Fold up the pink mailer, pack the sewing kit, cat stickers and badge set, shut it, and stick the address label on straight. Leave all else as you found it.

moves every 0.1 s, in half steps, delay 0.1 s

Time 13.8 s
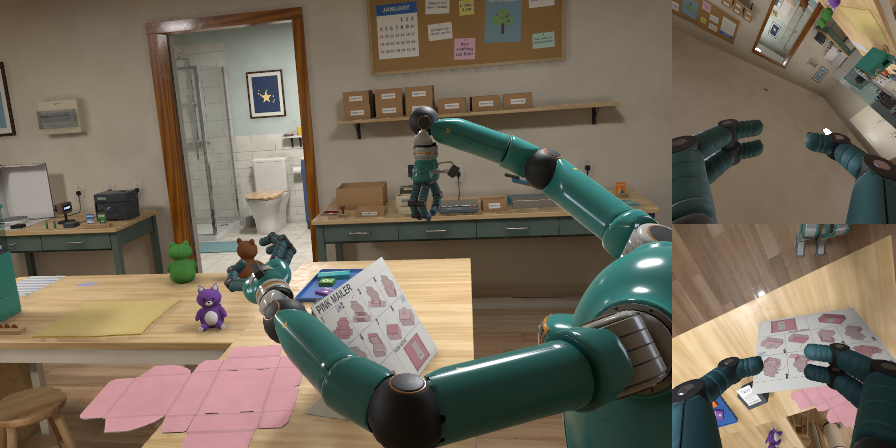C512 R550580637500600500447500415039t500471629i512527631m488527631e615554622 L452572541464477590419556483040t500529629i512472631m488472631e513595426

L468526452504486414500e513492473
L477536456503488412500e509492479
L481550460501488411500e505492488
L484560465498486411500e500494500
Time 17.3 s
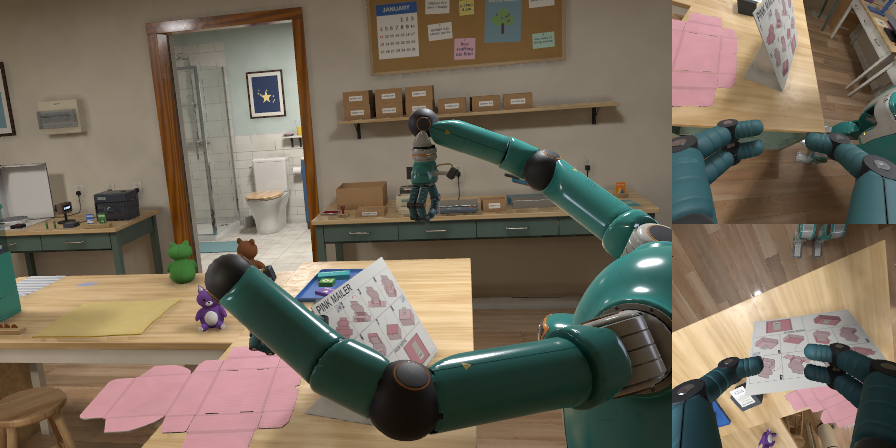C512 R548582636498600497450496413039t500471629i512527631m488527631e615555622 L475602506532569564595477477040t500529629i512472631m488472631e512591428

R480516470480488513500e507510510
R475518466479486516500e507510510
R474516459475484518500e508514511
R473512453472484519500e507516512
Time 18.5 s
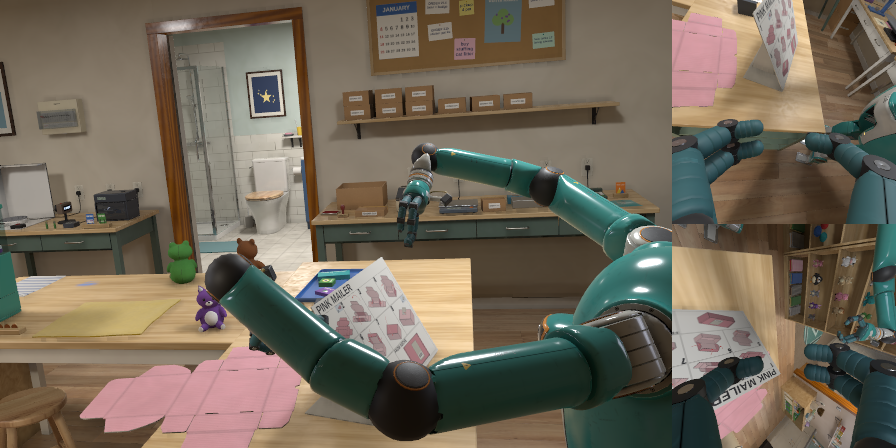C512 R531584604467565432492426433039t500471629i512527631m488527631e621567631 L475602506532569564595477477040t500529629i512472631m488472631e512591428

R477450469443510525500e523530517
R480444483442514524500e525530516
R481442499443518521500e526530516
R479450516443522517500e525532514 L500504500499500498500
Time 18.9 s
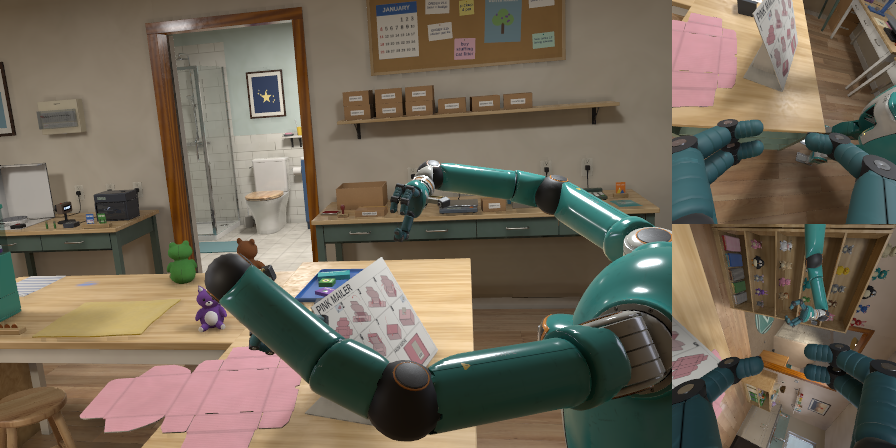C512 R526574596455531417504407463039t500471629i512527631m488527631e626572634 L475602506532569564595477477040t500529629i512472631m488472631e512591428

R477452533440526511500e527530513 L500500500
R477460546440530507500e532530513
R477478560443534499500e532530513
R478490573443536491500e533528512
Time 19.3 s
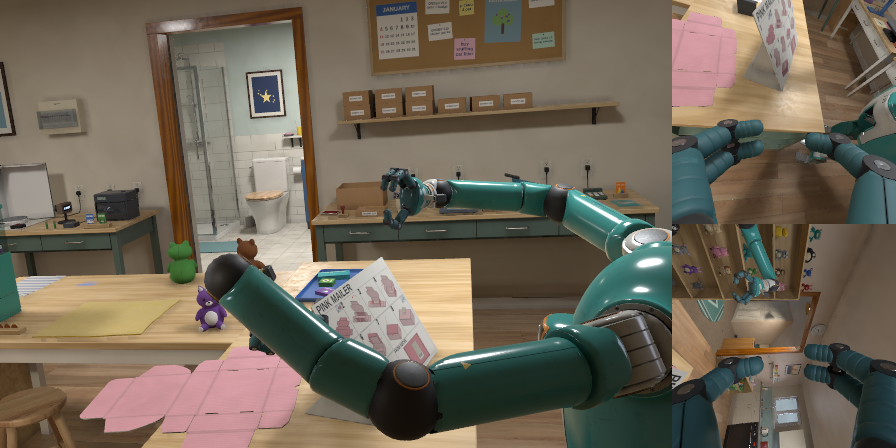C512 R521561601439490422511401504039t500471629i512527631m488527631e631579637 L475602506533569564595477477040t500529629i512472631m488472631e512591428

R474508579445538486500e530526509
R469528578449540480500e524526507
R464534564457540475500e516524505
R458536540473538474500e499522503
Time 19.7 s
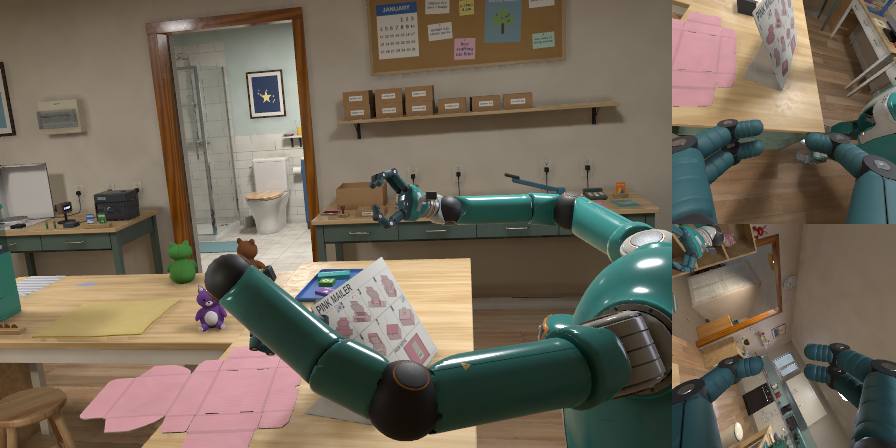C512 R514561619416468455510411545039t500471629i512527631m488527631e637584639 L475602506533569564595477477040t500529629i512472631m488472631e512591428

R456530514486532473500
R456518494498524474500
R462516484504520473500
R472518481506518472500e470514495
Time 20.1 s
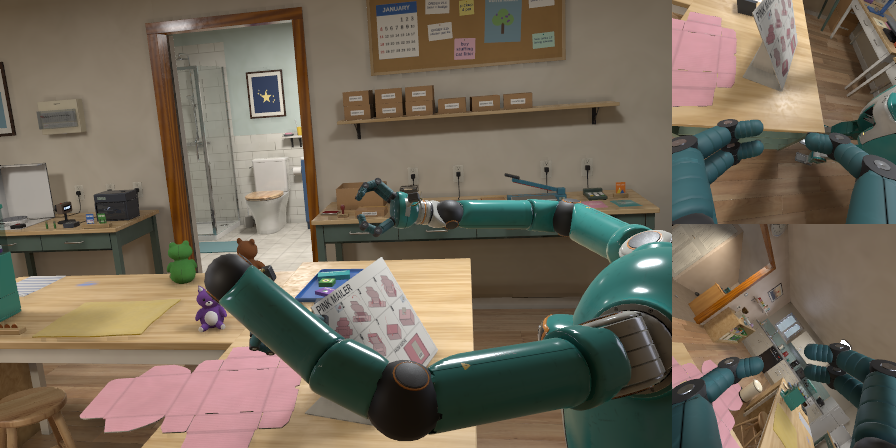C512 R505568624404482480505416554039t500471629i512527631m488527631e635588639 L475602506533569564595477477040t500529629i512472631m488472631e512591428

R481524481504514469500e472516494
R488530486500512466500e474514493
R498538496494510463500e479512495
R507552510485510458500e485512497
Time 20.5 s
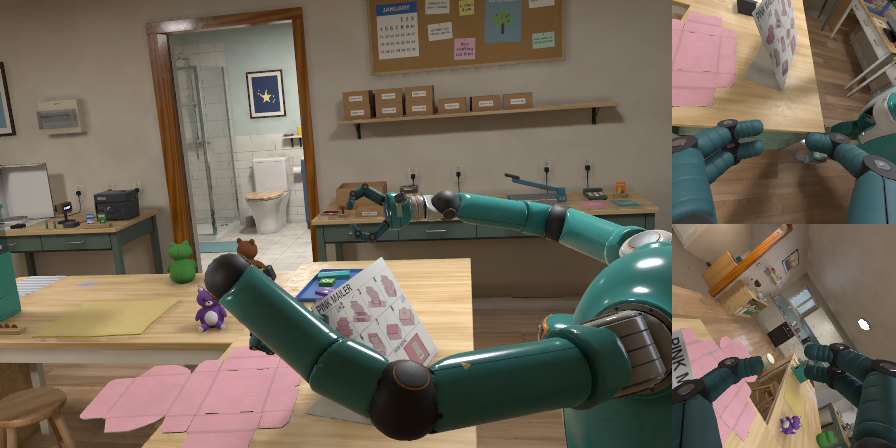C512 R500572621401501490494414551039t500471629i512527631m488527631e629591638 L475602506533569564595477477040t500529629i512472631m488472631e512591428

R517562518477510456500e490510498
R529562521469508453500e497506499
R539566518463506452500e500506500
R548562509461504453500e503506501
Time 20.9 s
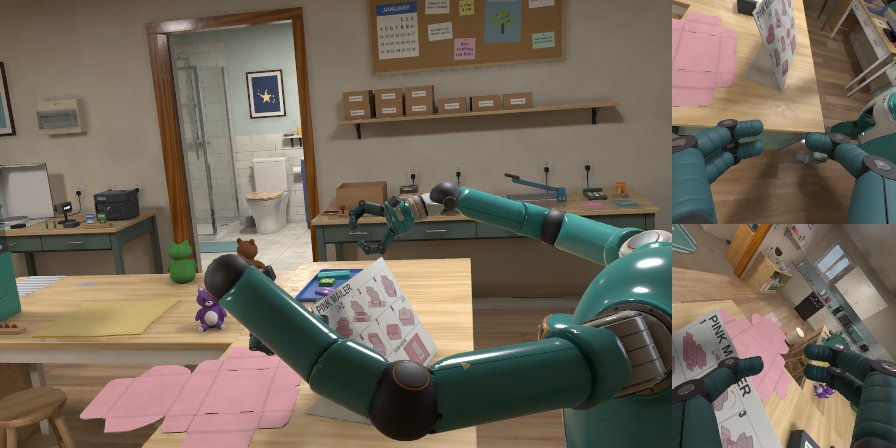C512 R503586624407535494470431566039t500471629i512527631m488527631e627593638 L475602506533569564595477477040t500529629i512472631m488472631e512591428

R553556501461500455500e505506502
R555544493462496459500e505504502
R557534488463494461500e503504501
R557526483465492464500e503504501
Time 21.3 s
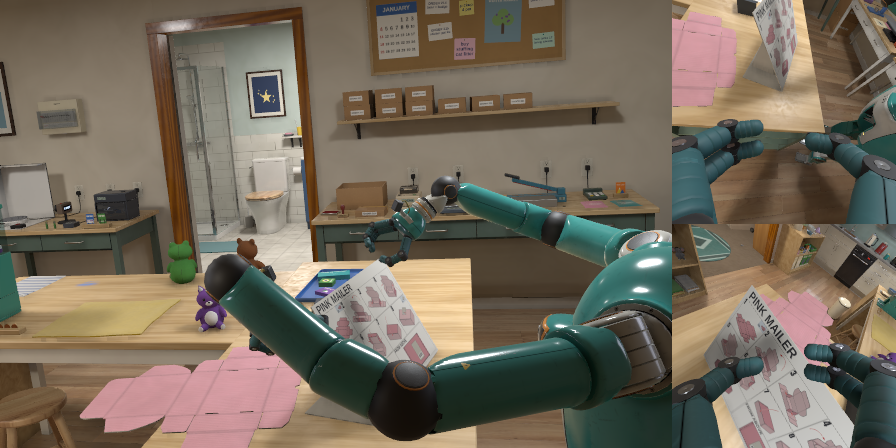C512 R515599624422560480453466581039t500471629i512527631m488527631e628595638 L475602506533569564595477477040t500529629i512472631m488472631e512591428

R555516480470490468500e503504501
R552508479474488473500
R548504479476488476500
R544500481478488480500
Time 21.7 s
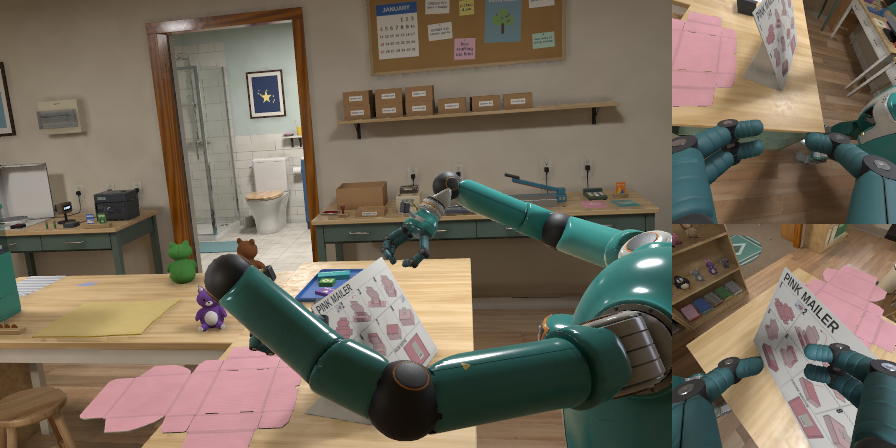C512 R526603620438569463444494583039t500471629i512527631m488527631e629596638 L475602506533569564595477477040t500529629i512472631m488472631e512591428

R542498485482488483500
R535496488486488487500
R528496490488490490500
R521498493491494491500
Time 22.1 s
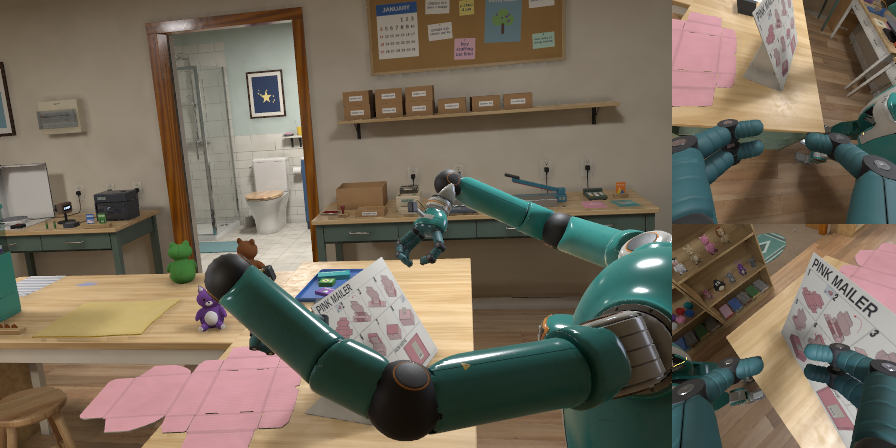C512 R537603616453570446437516576039t500471629i512527631m488527631e630596639 L475602506533569564595477477040t500529629i512472631m488472631e512591428

R514498497494496494500
R508496498496496497500
R504498498
hold
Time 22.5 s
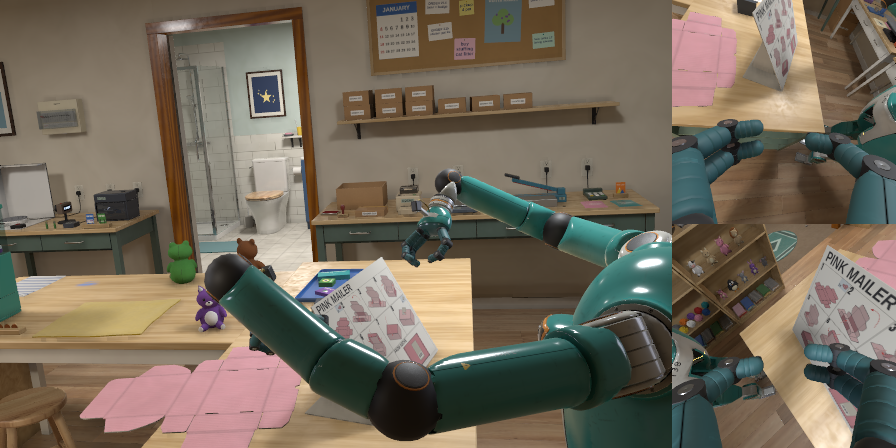C512 R540602615458569441435522573039t500471629i512527631m488527631e630596639 L475602506533569564595477477040t500529629i512472631m488472631e512591428

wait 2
B500499500
B501496501
B503493502
B504489502
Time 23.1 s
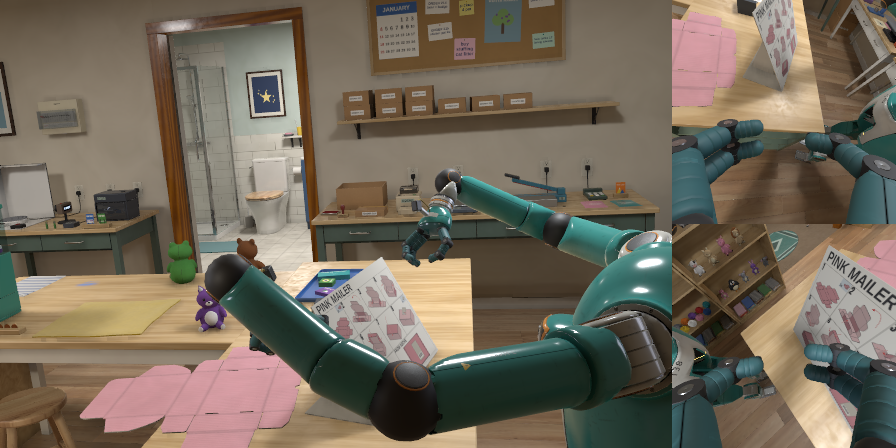C512 R540602615459569441435523572039t500471629i512527631m488527631e630596639 L475602506533569564595477477040t500529629i512472631m488472631e512591429

B506484502
B507480503
B508477505
B509474505
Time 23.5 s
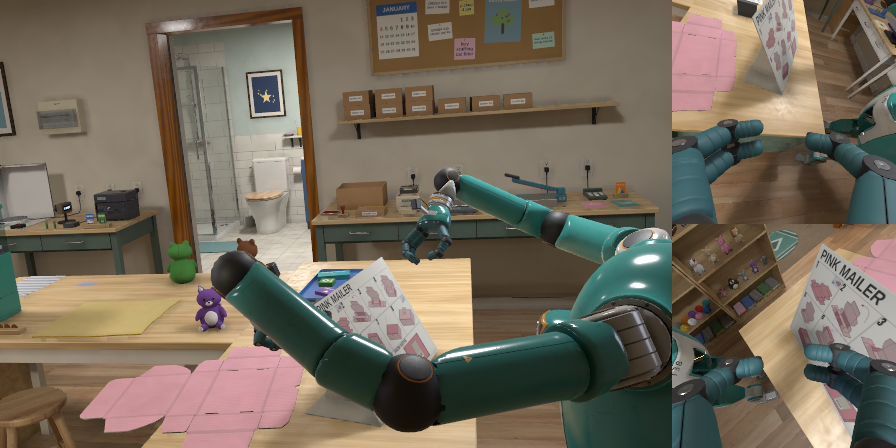C512 R541602621459569440434523572039t500471629i512527631m488527631e630596646 L477602512532569565595477478040t500529629i512472631m488472631e514591435

B510471506
B511469506
B512466506
B512465506
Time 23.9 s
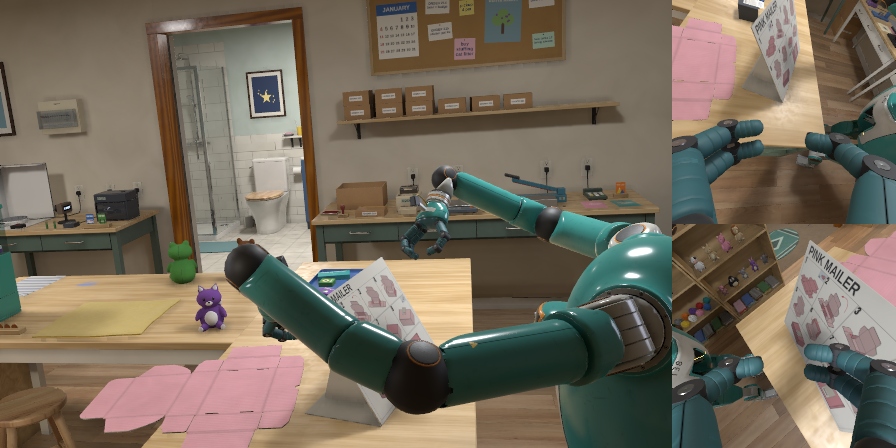C512 R542602632460569440433523570039t500471629i512527631m488527631e631596659 L479602522531569565595477479040t500529629i512472631m488472631e518591445

B513464507
B514463508
B514462508
B513462507
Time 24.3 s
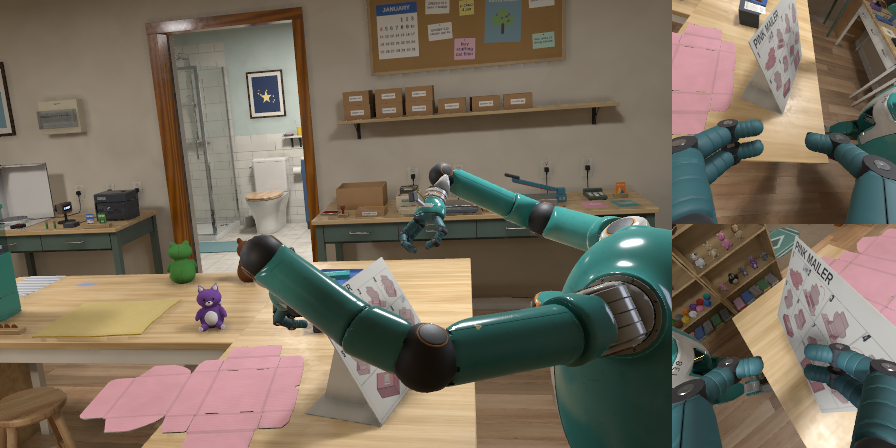C512 R542602647461569439431523569039t500471629i512527631m488527631e631596675 L483602535530569566596477481040t500529629i512472631m488472631e523591460

B513461507
B513462507
B513464507
B512466506
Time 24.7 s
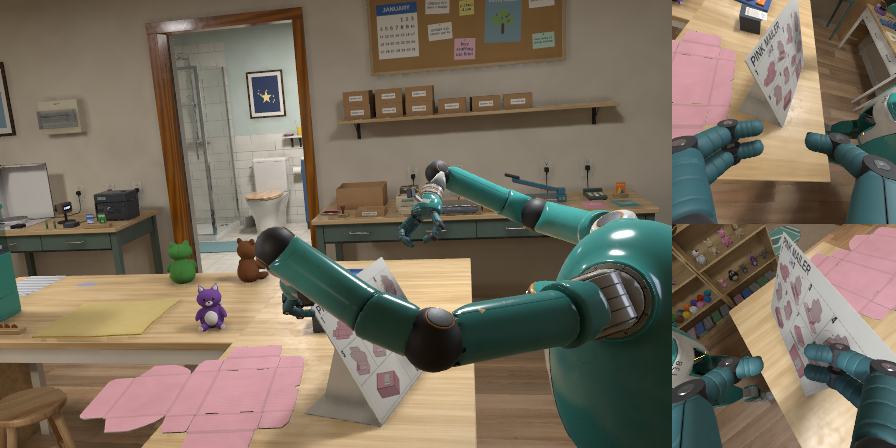C512 R543602661463569438430523568039t500471629i512527631m488527631e631596693 L485602548528569566596477483040t500529629i512472631m488472631e527591475

B512467506
B511470506
B510472505
B508475505
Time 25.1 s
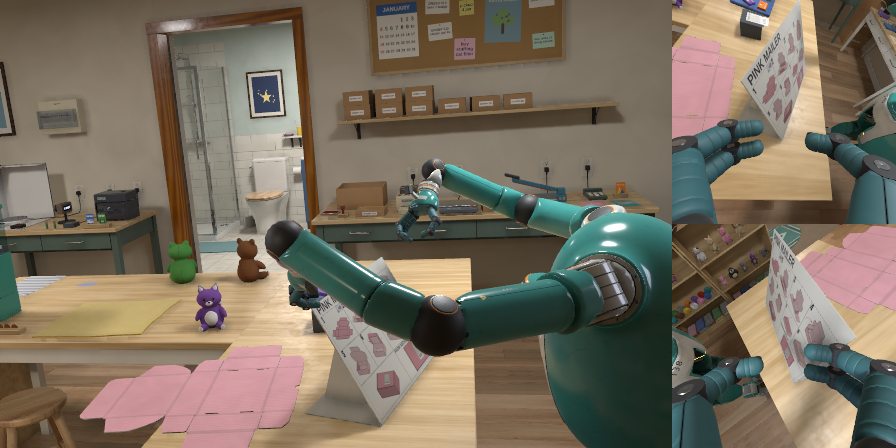C512 R543602674464569437429523566039t500471629i512527631m488527631e630596708 L487602561527569567596477485040t500529629i512472631m488472631e531591488

B507479504
B506482503
B505486502
B504490502
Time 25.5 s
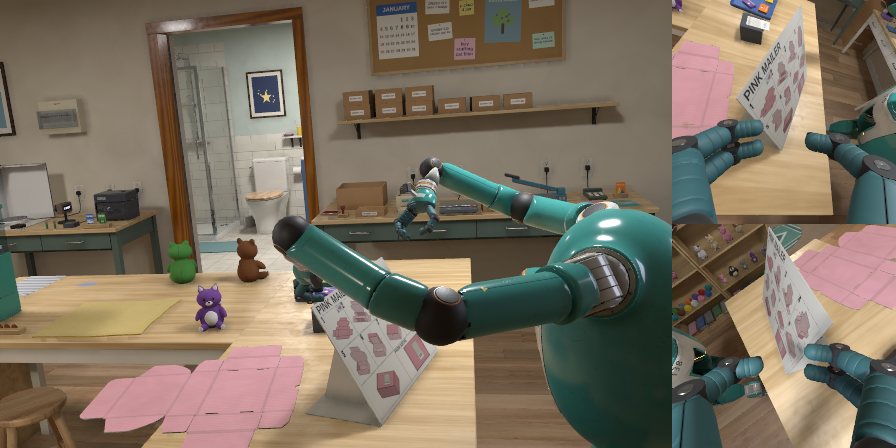C512 R543602685465569437428523565039t500471629i512527631m488527631e630596717 L489602570526569567596477486040t500529629i512472631m488472631e533591496

R499500498 B503494502
hold
hold
hold
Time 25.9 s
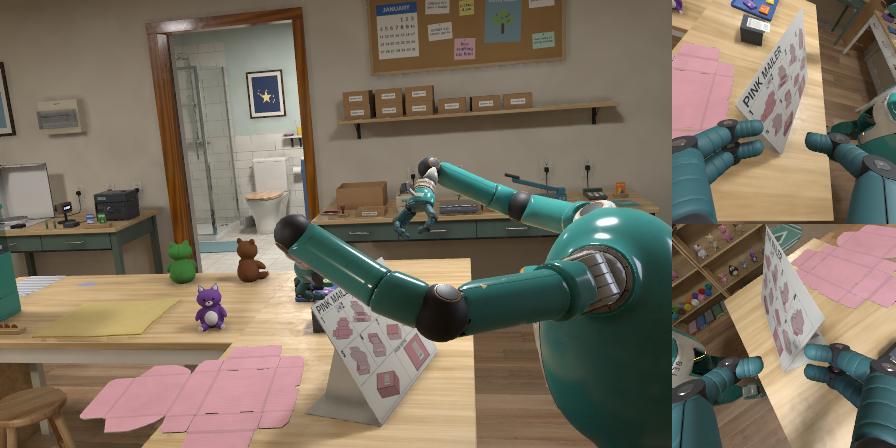C512 R543602688465569437427523565039t500471629i512527631m488527631e629596721 L489602573526569567596477487040t500529629i512472631m488472631e534591499

hold
hold
R495546503 L495546503
R489592506 L489592506
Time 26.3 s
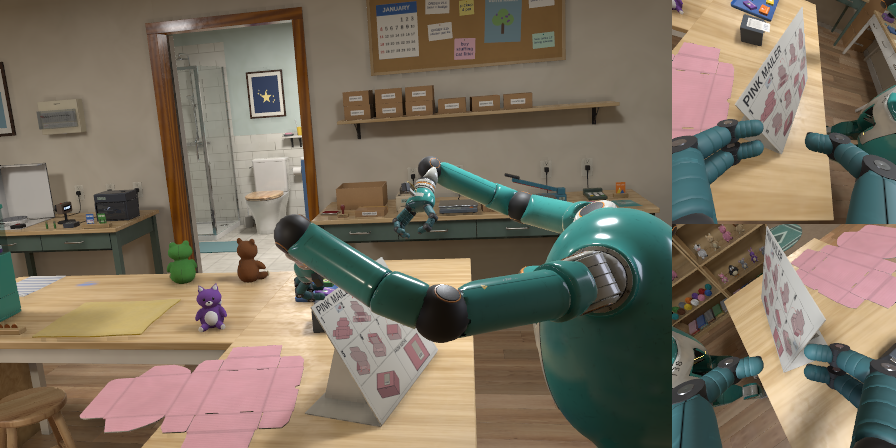C512 R543602687465569437427523565039t500471629i512527631m488527631e629596721 L489602573526569567596477487040t500529629i512472631m488472631e534591499

R486614507 L487614509
R486608507 L486608507
R489608506 L488608507
R491608500 L493608508
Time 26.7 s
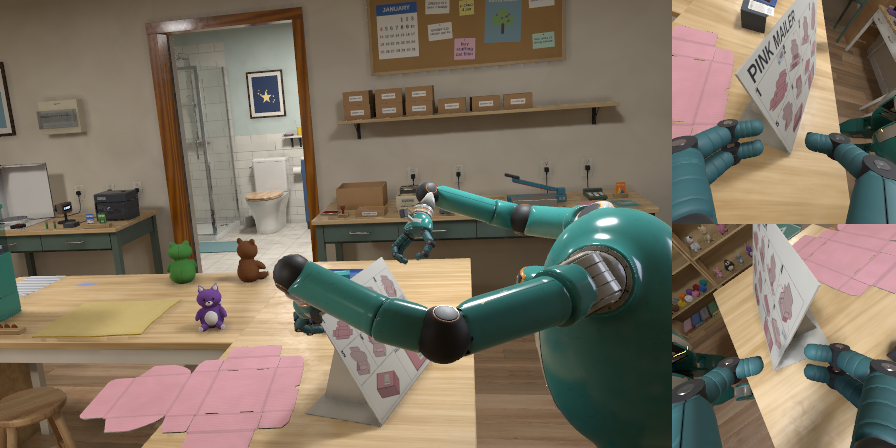C512 R540621689465569437427523565039t500471629i512527631m488527631e631607720 L487621574526569567596477487040t500529629i512472631m488472631e534601498

R495596482499502498500e508542494 L511596517e510538493
R497576465e511534494 L527576524
R501544472e507520496 L523544517
hold
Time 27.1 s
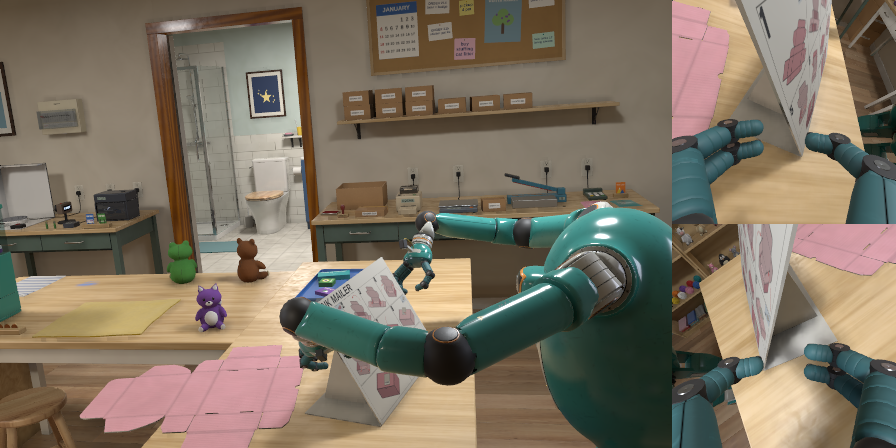C512 R539645685465569437428524565039t500471629i512527631m488527631e633616719 L489644578526569567596477487040t500529629i512472631m488472631e536610497

hold
R500500500
R500502496 L501502502
R496504480 L507506510
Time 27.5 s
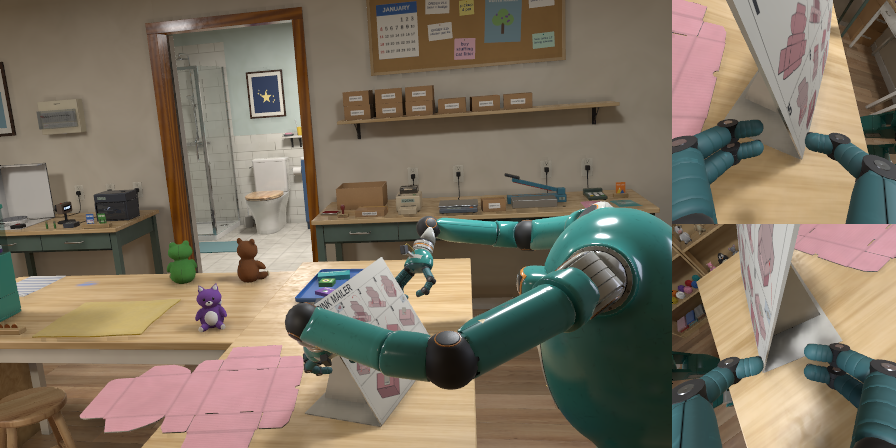C512 R539646684465569437428523565039t500471629i512527631m488527631e633617719 L490646578526569567596477487040t500529629i512472631m488472631e537611497

R491510462500502500500 L513510520500502500500
R489512454 L515512524
R491512453500502500500 L514512527500502500500
R491510453 L516512526500502500500
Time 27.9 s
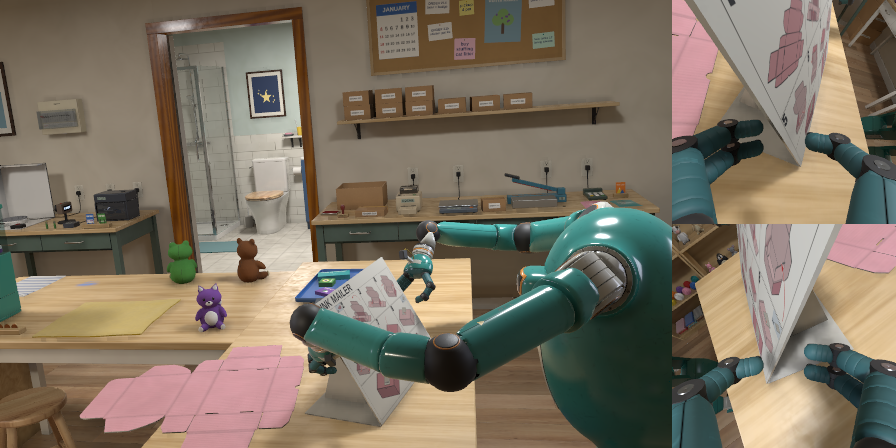C512 R537649676465569437429523566039t500471629i512527631m488527631e632619718 L492649582526569567596477486040t500529629i512472631m488472631e536612498

R490512455500502500500 L515510524500502500500
R494506472 L507506514
L503502505
hold
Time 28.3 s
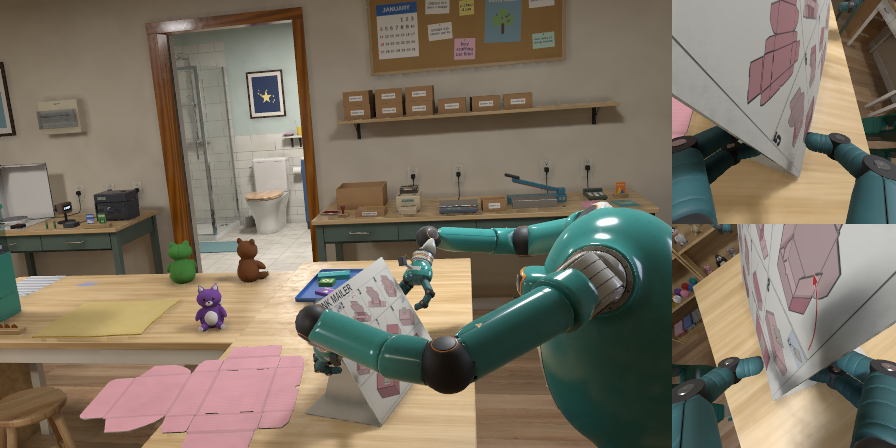C512 R536650668464569437429524567039t500471629i512527631m488527631e630621716 L495650587527569567596477485040t500529629i512472631m488472631e536614499

hold
Rt500506500i500496500m500496500 Lt500495500i500504500m500504500
Ri500495500m500495500 Li500505500m500505500
Ri500495500m500495500 Lt500495500i500505500m500505500
Rt500503500i500495500m500495500 Li500505500m500505500
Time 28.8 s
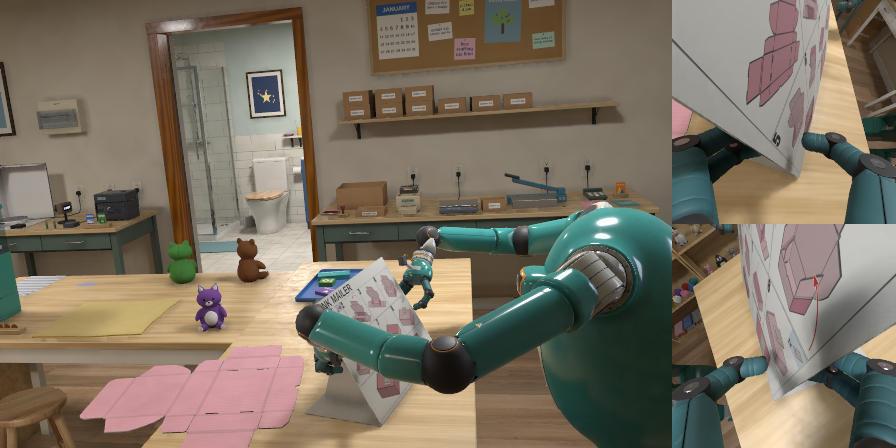C512 R536650668464569437429523567031t500476629i512524631m488524631e630621716 L495650587527569567596477485032t500525629i512476631m488476631e536614499

Ri500495500m500495500 Lt500498500i500505500m500505500
Ri500495500m500495500 Lt500498500i500505500m500505500
Rt500502500i500495500m500495500 Lt500497500i500505500m500505500
Rt500503500i500495500m500495500 Lt500497500i500505500m500505500
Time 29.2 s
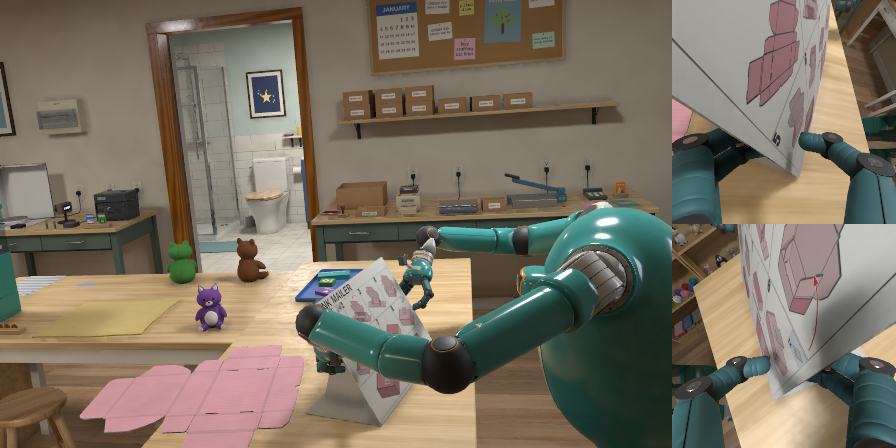C512 R536650669464569437429523567024t500478629i512519631m488519631e630621716 L495650587527569567596477485025t500523629i512481631m488481631e536614499

Rt500504500i500495500m500495500 Lt500496500i500505500m500505500
Rt500504500i500495500m500495500 Lt500496500i500505500m500505500
Rt500504500i500495500m500495500 Lt500496500i500505500m500505500
Rt500504500i500501500m500495500 Lt500496500i500505500m500505500
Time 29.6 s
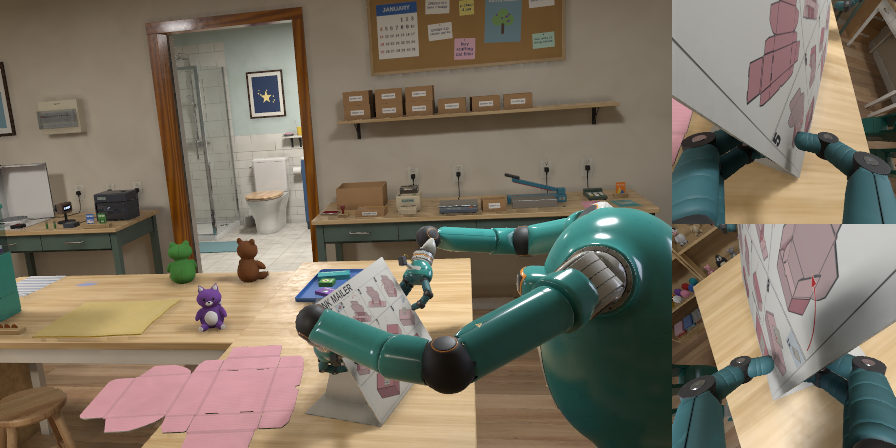C512 R536650669464569437429523567014t500482630i512513631m488513631e630621716 L495650587527569567596477485014t500518629i512487631m488487631e536614499

Rt500504500i500502500m500495500 Lt500496500i500505500m500505500
Rt500504500m500499500 Lt500496500i500505500m500505500
Rt500505500 Lt500495500i500505500m500505500
Rt500505500 Lt500495500i500504500m500504500
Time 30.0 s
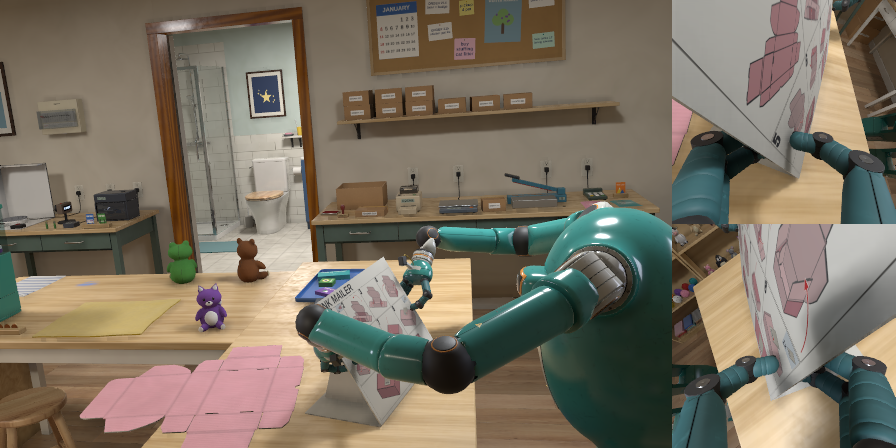C512 R536650669464569437429523567008t500487630i512514631m488510631e630621716 L495650587527569567596477485004t500514630i512492631m488493631e536614499

Rt500505500 Lt500500499i500501499m500500499
Rt500504500 Lt500497497i500503497m500503497
R498502501t500501499i500498499m500497499 Lt500493495i500506496m500505496
Rt500503496i500495498m500494497 Lt500491495i500507496m500507496
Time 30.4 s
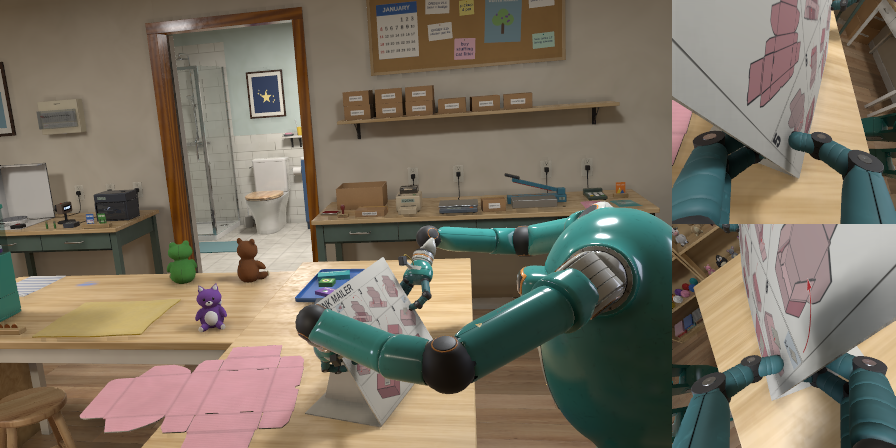C512 R536650668464569437429524567005t500491630i512514631m488511631e630621716 L495650587527569567596477485002t500513629i512493630m488494630e536614499

Rt500507494i500493496m500492495
Ri500494497 Lt500491495i500508496m500507497
R501498502t500508495i500495498m500492496 L500498500
R501486502 L500486500
R502472504 L501472502m500507496
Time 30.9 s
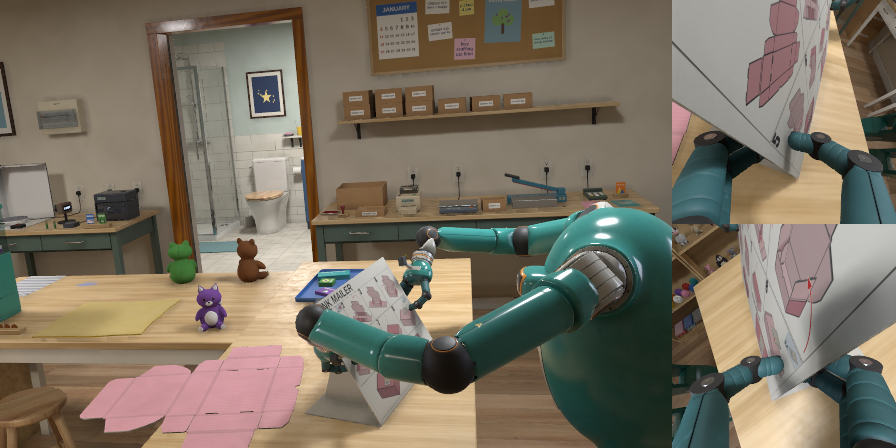C512 R536650668464569437429524567002t500491629i512511629m488509630e630621716 L495650587528569567596476485001t500512629i512494631m488494630e536614499

R513468511t500508495 L515468510
R530476523m500491495 L530476523
R547488538 L549486537
R560494550 L562494549
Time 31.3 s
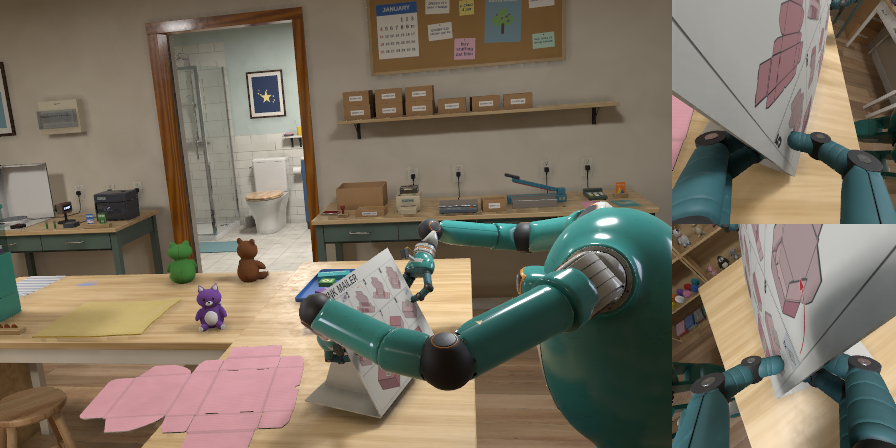C512 R539645671464569437429523567001t500491629i512510629m488509631e632618718 L498645589528569567596477485001t500512629i512494631m488494631e536612499

R566498556 L568498552
R565498554500500500500e570480517 L568500552e500500500
R565500554e571476514 L568500552e497498504
R567500553 L568500552502498499500
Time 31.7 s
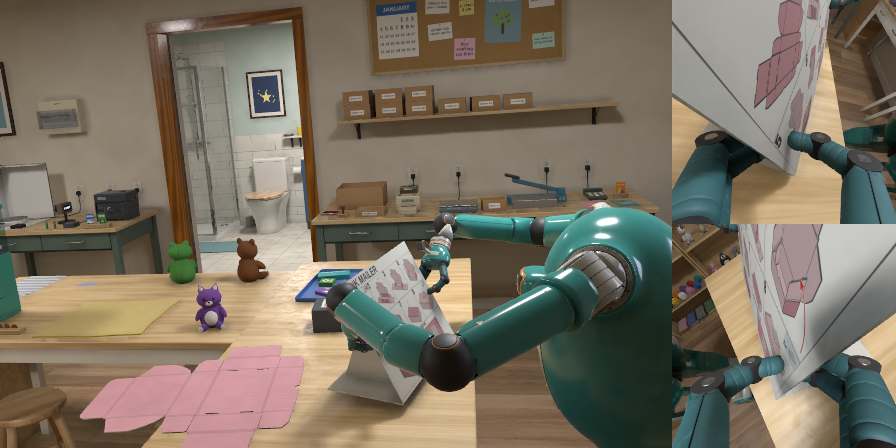C512 R552644682464569437429523567001t500491629i512510629m488509631e647615722 L512644600527570567596477485001t500512629i512494631m488494631e536612499

R567500553 L568498552
R565500554500500500500 L567498550
R565500554 L567498550
R566502556 L568502552
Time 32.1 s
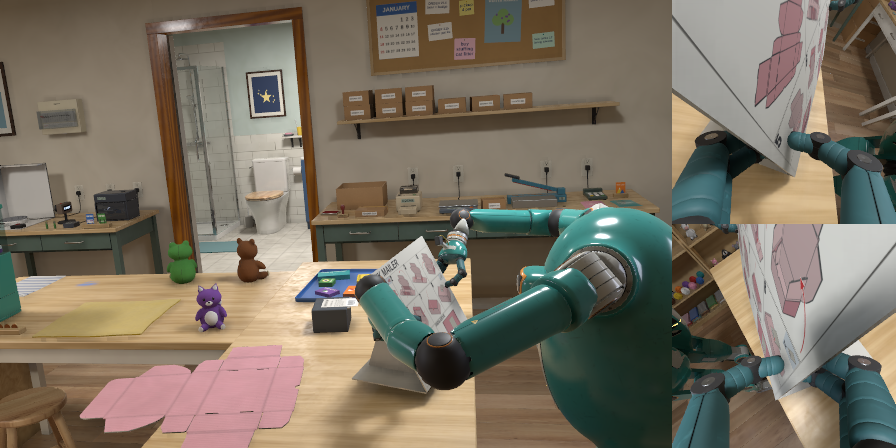C512 R565644693464569437429523566001t500491629i512510630m488509631e662611724 L525644610527569567596477485001t500512629i512494631m488494631e534613502

R566500556 L568500552
R565500554 L567500550
R565500554500498500500 L566498551500498500500
R561500551e539466493 L561498547
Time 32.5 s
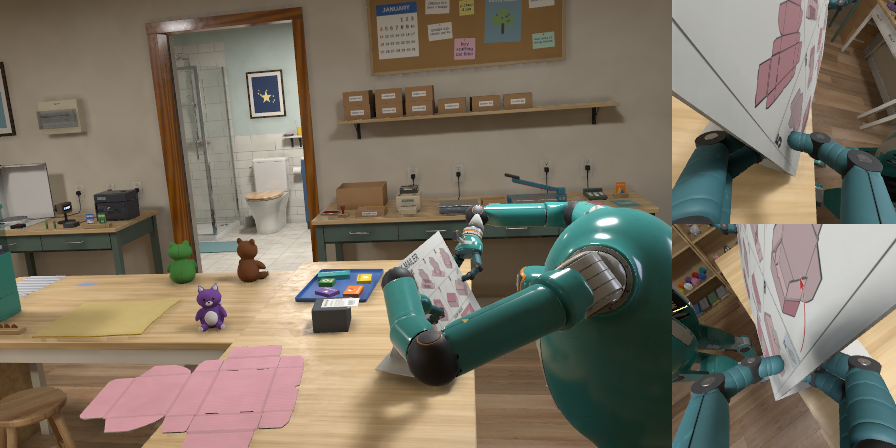C512 R581644706464569437429523566001t500491629i512510630m488509631e674605723 L541644623527569567596477485001t500512629i512494631m488494631e531615510

R539500531 L538498530
hold
R500500500
R497498499501502497500
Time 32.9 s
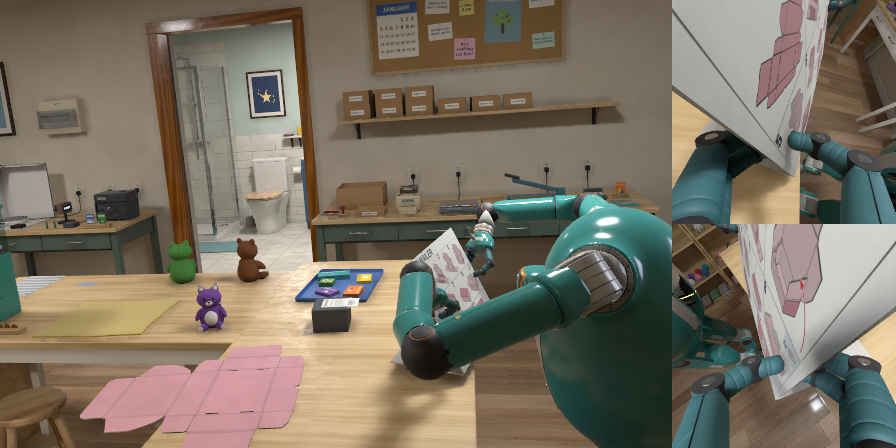C512 R589644713464569437428523565001t500491629i512510630m488509631e679601722 L550644631526569568596477486001t500512630i512494631m488494631e530616517

L499500498
hold
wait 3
L498500496
hold
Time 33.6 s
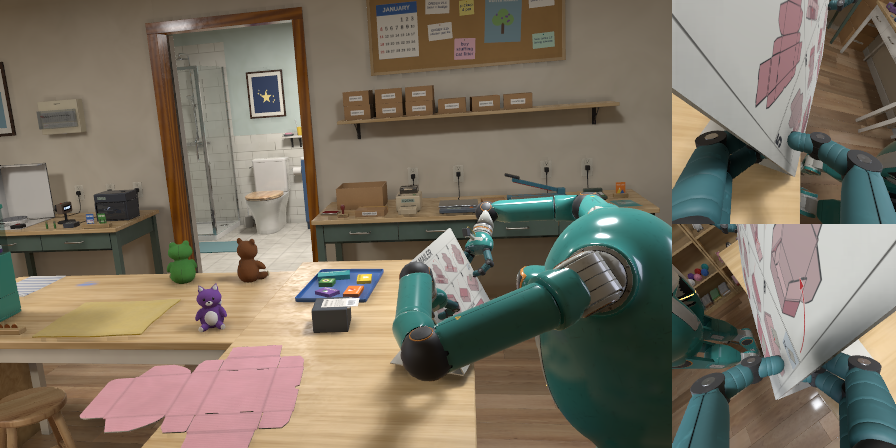C512 R589644713465569437428523566001t500491629i512510630m488509631e679600722 L550644630527569568596477486001t500512630i512494631m488494631e530616517

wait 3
B500499500
B500497501
B501495501
R502500504 B501493501
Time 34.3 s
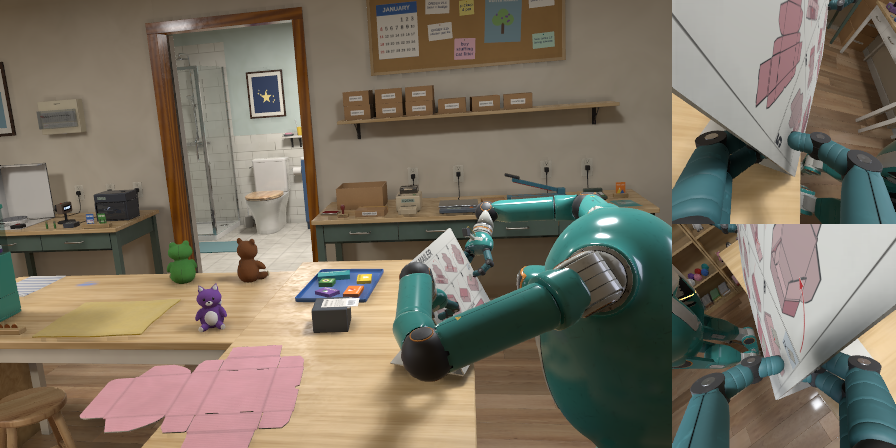C512 R589644713465569437428523566001t500491629i512510630m488509631e679600723 L550644630527569568596477486001t500512630i512494631m488494631e530616517

B501491501
B501490502
B501488502
B502487502
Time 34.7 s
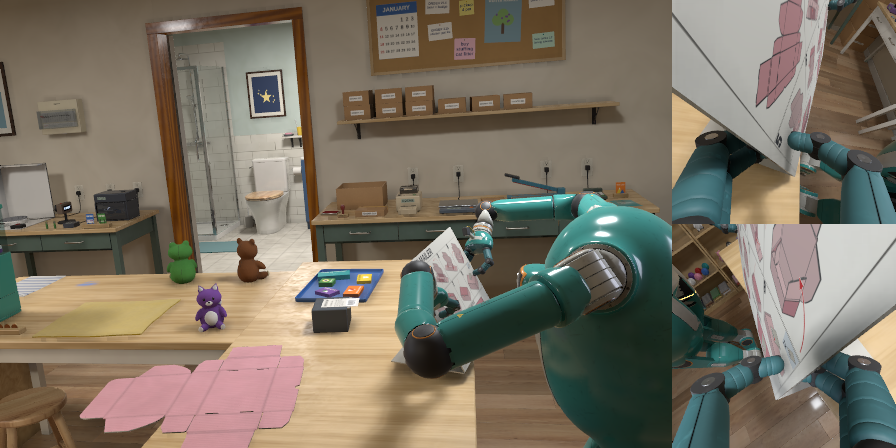C512 R589644716465569437428523565001t500491629i512510630m488509631e680601727 L551644633526569568596477486001t500512630i512494631m488494631e532616520

B502485503
B502483503
B502481503
L500498500 B502480503
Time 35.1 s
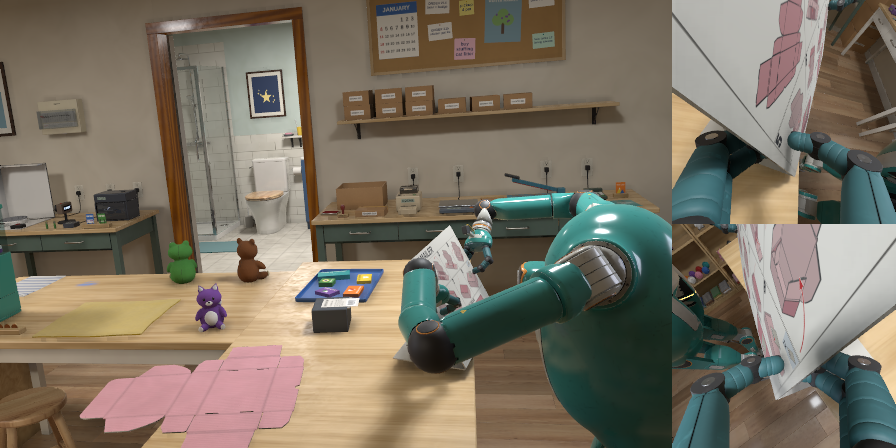C512 R590644722466569437427523565001t500491629i512510630m488509631e681600733 L552644639526569568596477487001t500512630i512494631m488494631e534616526

B503479504
Rt500507496i500495497m500490494 B503478504
B503476505
B503475505
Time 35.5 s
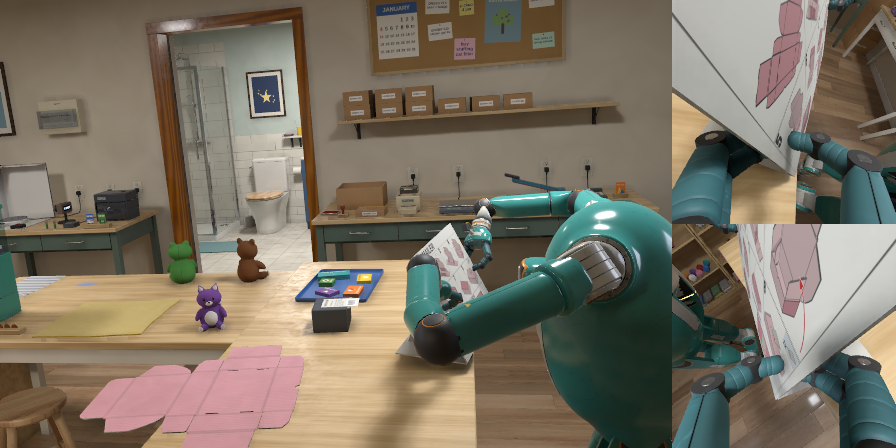C512 R592644730466569436427523564001t500491629i512510630m488509631e682600742 L555644647525569568597477488001t500512630i512494631m488494631e538616533

B503473505
B503471505
B504470505
B504469505
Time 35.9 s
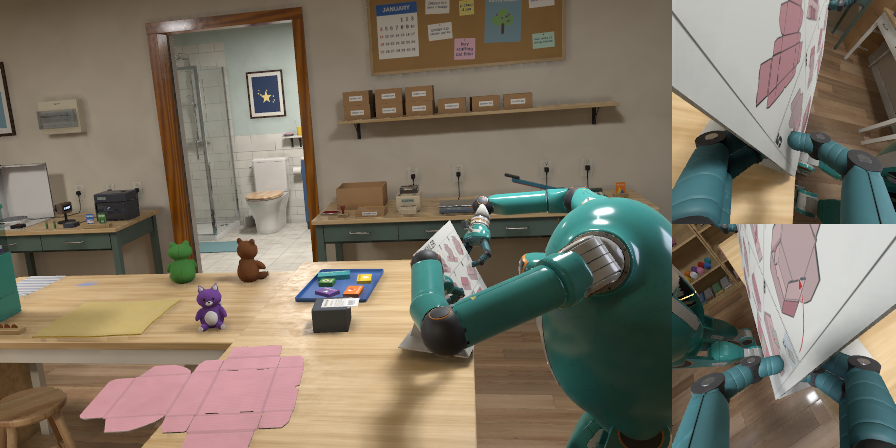C512 R594644740467569436426523563001t500491629i512510630m488509631e683600754 L558644656524569569597477490001t500512630i512494631m488494631e542616543

B504469505
B504467506
B504466506
B504465506
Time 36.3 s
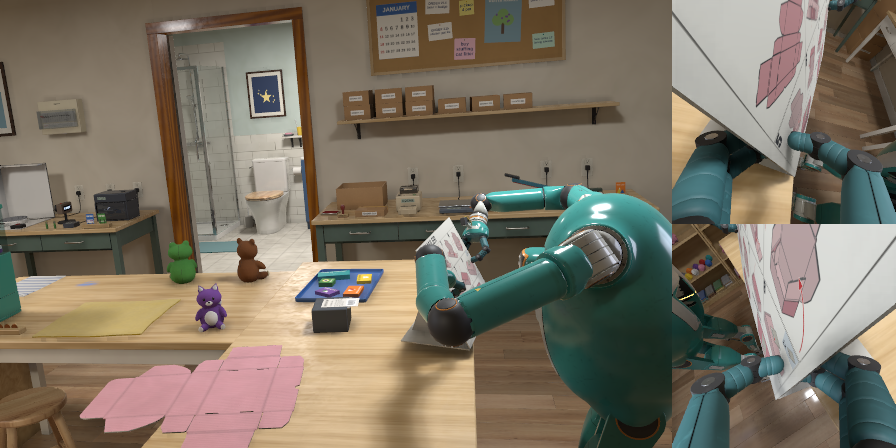C512 R595644751468569435425523562001t500491629i512510630m488509631e685600768 L560644667523569569597477491001t500512630i512494631m488494631e547616554

B504465506
B505464507
B505463507
B505462507
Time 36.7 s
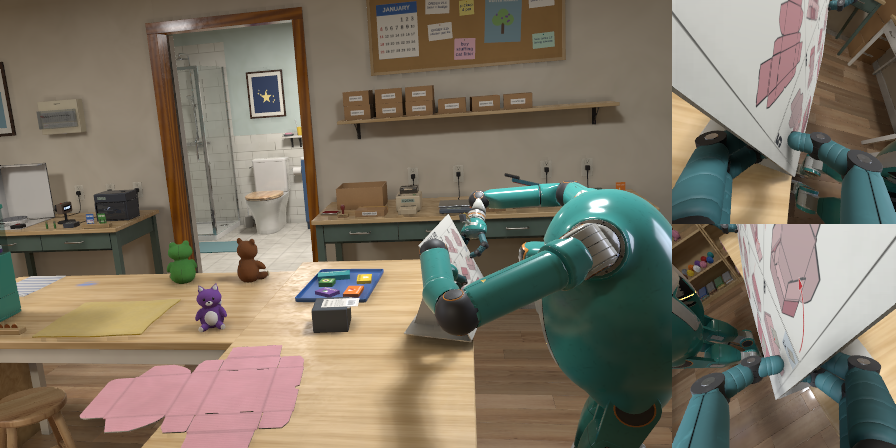C512 R597644767470569435424523560001t500491629i512510630m488509631e686601783 L564644682521569569597477493001t500512630i512494631m488494631e553616567

B505461506
B505461507
B505461507
B505460507
